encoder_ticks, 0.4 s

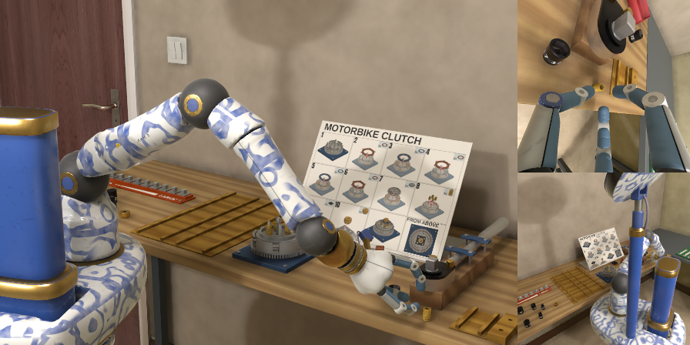R joints 95 52 -8 86 99 39 -64, 71 -700 53, 43 -68 -60, -57 -72 40, 30, tips 0 -23 147, 20 11 146, -20 11 147. Torso joints 537. Base. Camera -1280 -765 693, 92 25 -28, 26 -96 0
3135,2642,1951,3031,3172,2489,1320,30,0,-23,147,20,11,146,-20,11,147,537,0,0,2048

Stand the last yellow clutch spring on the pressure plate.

3134,2642,1954,3033,3180,2489,1315,30,0,-23,147,20,11,146,-20,12,147,537,0,0,2048
